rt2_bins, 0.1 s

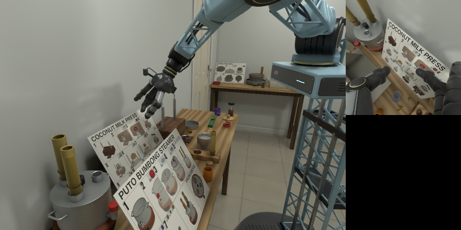R 735 36 316, 53 23 -82, 37 -93 -2, 65, tips 0 -45 176, 30 122 160, 0 43 178, -30 125 157. Base. Camera 581 897 605, 4 -94 -34, -100 -4 -1

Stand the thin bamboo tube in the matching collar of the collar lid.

0 113 118 124 129 126 136 145 128 128 128 128 128 128 128 128 128 128 128 128 128 128 128
